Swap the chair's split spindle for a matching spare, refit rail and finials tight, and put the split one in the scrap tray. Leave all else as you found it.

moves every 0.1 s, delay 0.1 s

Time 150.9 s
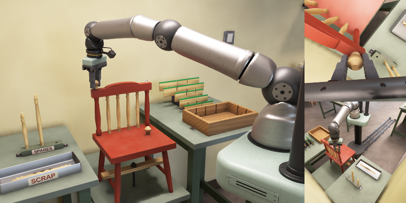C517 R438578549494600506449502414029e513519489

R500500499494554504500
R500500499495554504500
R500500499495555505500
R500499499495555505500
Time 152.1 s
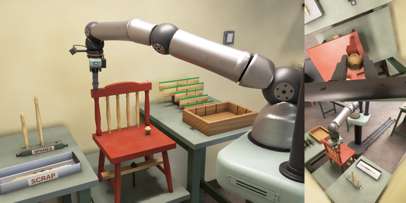C517 R438578549494600505490494599029e510522486

R500499499496531502500
hold
R500501500499502500500
R500501500500496500500
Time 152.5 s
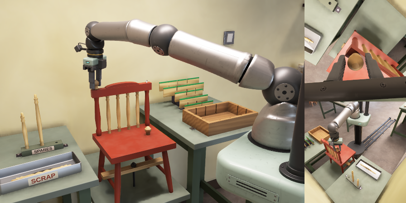C517 R438578549493600504537498593040e509523486

R500500500501477499500
R500500500503456498500
R501500501504447498500
R500499500503446498500
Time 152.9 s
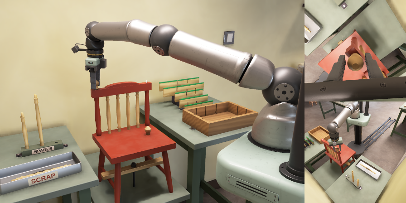C517 R438578549494600504503496600040e510523487

R500500500503446498500
R500501500504446498500
R500500499504446498500
R500500500503446498500
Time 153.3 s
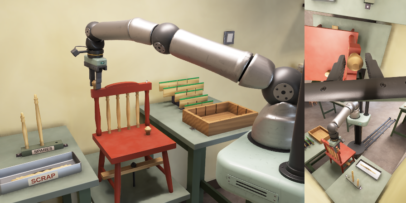C517 R438578549493600504429493570040e511521487

R500500501503446498500e501501501
R500500500504446498500
R500499499504446498500
R500499500504446498500
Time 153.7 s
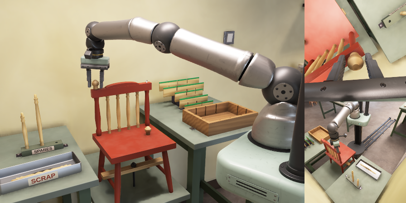C517 R438578549493600504400494494040e511521488

R500500500504445498500
R500501500503446498500
R501500501503446498500
R501500500504446498500
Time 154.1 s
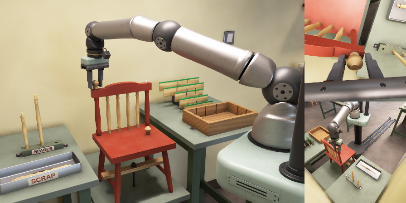C517 R438578548493600503438498422040e512520489

R500500499504446498500
R500500500504446498500
R500500501504446498500
R500499500504446498500
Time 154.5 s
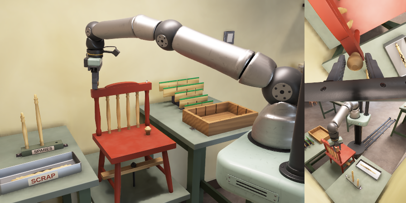C517 R438578549493600503516504401040e514519491

R500499500504446498500
R500500500504446498500e500500500
R500500500504445498500
R499500499504445498500
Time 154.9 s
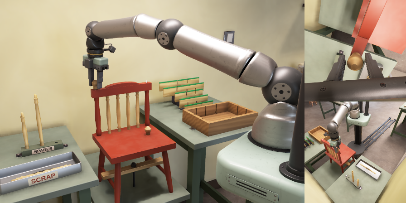C517 R438578549493600504583508445040e514519492

R500500500504446498500
R500500500503446498500
R500500500503446498500
R500500501504450498500
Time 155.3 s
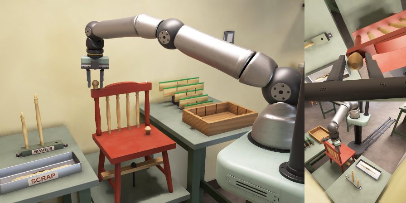C517 R438578548493600504596505526040e515519493

R500500500502469499500
R500500500500489500500
hold
R500500500500500500484
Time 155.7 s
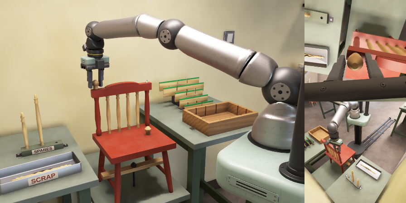C517 R438578549493600503573503568040e516519494

hold
hold
hold
R500500500500501500493
R500500500500501500504
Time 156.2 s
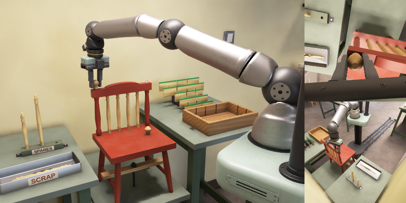C517 R438578548493600503573503568029e516519494

hold
hold
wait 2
R500500500499523501500
R500500500497546502500
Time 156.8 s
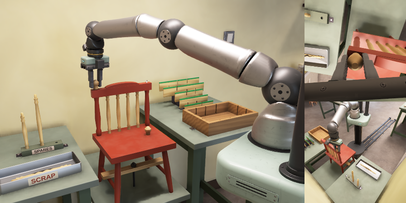C517 R438578549493600504577503564028e516519494

R500500500496554502500
R500500500495554503500
R500500500495554504500
R500500500496554504500
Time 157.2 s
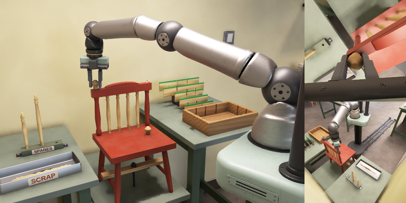C517 R438578549495600504599505489029e515520493

R500500500497555504500e498494493
R500500500497555504500
R500500500496555504500
R500500500496555504500
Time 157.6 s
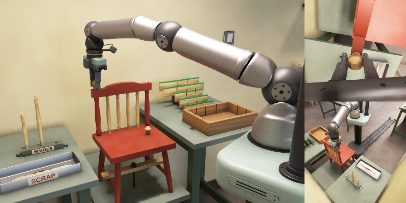C517 R438578549494600504558507419029e514520491

R500500500496554503500
R500500500496554502500
R501500499495554502500
R500500499494554503500
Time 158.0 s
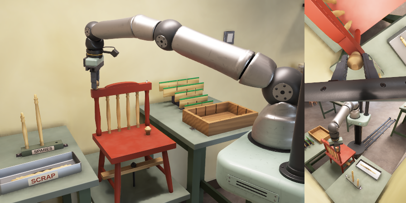C517 R438578549494600506478505402029e513519489

R500500499494554503500
R500500499494554504500
R500500499494555504500
R500500499495555504500
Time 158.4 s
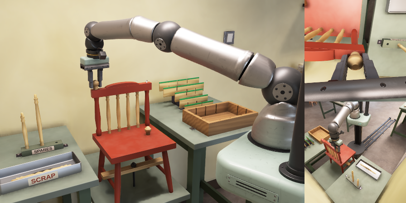C517 R438578549495600505413498450029e512520489

R500500499495554504500e498500496
R500500499495554505500
R500500500496554504500
R500499500496554504500
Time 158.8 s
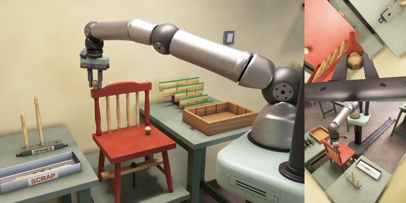C517 R438578549495600504405494531029e511522488

R500499500496555504500
R500499500497555504500
R500499500497554503500
R500500500496554503500
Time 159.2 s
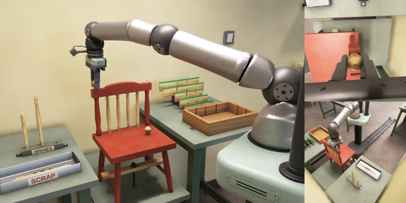C517 R438578549494600504459494591029e510522487

R500500499496554503500
R500500499495550502511
R500500499496531502500
R500500500498511501500
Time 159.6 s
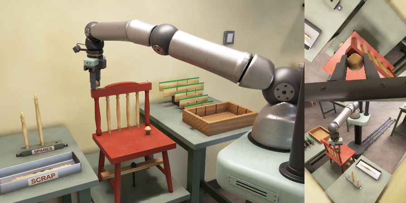C517 R438578549494600505533497594040e510522486

hold
R501500500499496500500
R500500500501477499500
R500500500503456498500e500501500
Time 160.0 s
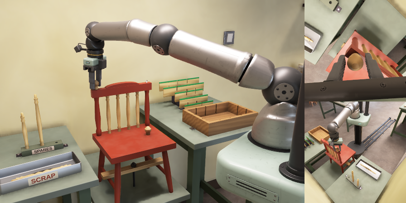C517 R438578549493600504531498595040e510522486

R500501500503447498500
R500500499503446498500
R500499500504446498500
R500500500504446498500
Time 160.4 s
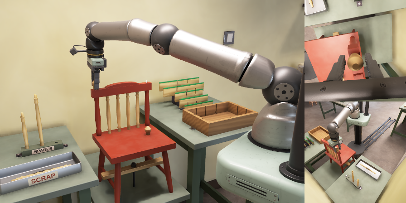C517 R438578549494600504453494588040e510522487

R500500500503446498500
R501500501503446498500
R500500500504446498500
R500500499504446498500
